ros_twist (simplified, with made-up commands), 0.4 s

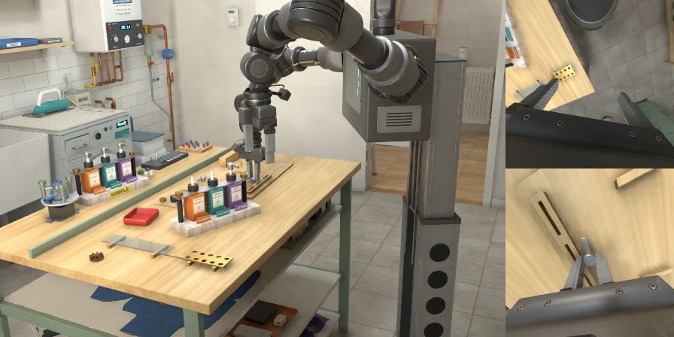R 425 -417 36, 0 0 -100, 80 -60 0, 22. L 420 291 335, 0 0 -100, -39 92 0, 110. Base. Camera 454 1598 709, -1 -95 -30, -100 2 -3

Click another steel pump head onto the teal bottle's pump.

right_twist: {linear: {x: 0.013, y: 0.030, z: 0.112}, angular: {x: 0.00, y: 0.00, z: 0.11}}
right_gripper: {position: 0.001}
left_twist: {linear: {x: 0.000, y: 0.000, z: 0.000}, angular: {x: 0.00, y: 0.00, z: 0.00}}
left_gripper: {position: 0.110}
cmd_vel: {linear: {x: 0.000, y: 0.000}, angular: {z: 0.000}}
